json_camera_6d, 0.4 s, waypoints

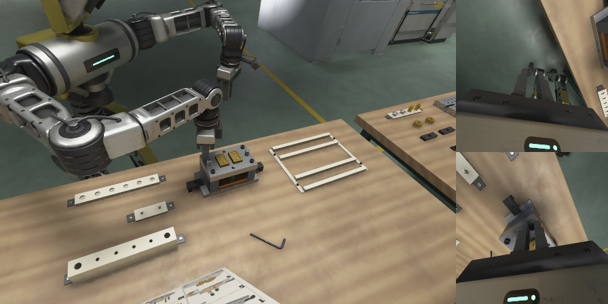R -69 7 727, -8 71 70, -5 -70 71, 12. L -2 -209 882, -7 71 70, -39 63 -67, 19. Base. Camera 627, 8 -71 -70
{"right": {"position": [-0.069, 0.007, 0.727], "rotation": [-0.995, -0.025, -0.092, -0.048, -0.705, 0.708], "gripper": 0.012}, "left": {"position": [-0.002, -0.209, 0.882], "rotation": [0.916, 0.326, -0.232, -0.393, 0.626, -0.673], "gripper": 0.019}, "base": [0.000, 0.000, 0.000]}

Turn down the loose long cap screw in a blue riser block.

{"right": {"position": [-0.069, 0.006, 0.725], "rotation": [-0.590, -0.598, 0.543, 0.804, -0.371, 0.465], "gripper": 0.000}, "left": {"position": [-0.002, -0.209, 0.882], "rotation": [0.911, 0.339, -0.237, -0.405, 0.620, -0.672], "gripper": 0.019}, "base": [0.000, 0.000, 0.000]}
